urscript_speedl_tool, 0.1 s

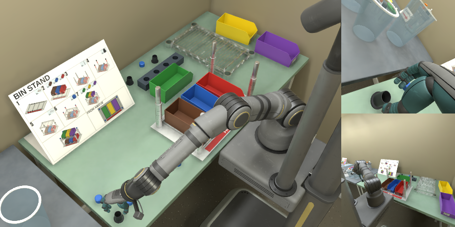R -165 1088 561, 0 100 0, -98 0 19, 41, tips 12 13 104, 17 66 105, 3 66 105. Base. Camera 1146, 1 74 67, 100 -1 0

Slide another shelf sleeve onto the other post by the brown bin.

speedl(in_tool([-0.002, 0.000, 0.048, 0.00, 0.00, 0.00]), a=5)
rq_move(126)
set_thumb([0.000, 0.000, 0.000])
set_index([0.000, 0.000, 0.000])
set_middle([0.000, 0.000, 0.000])
set_base([0.000, 0.000, 0.00])
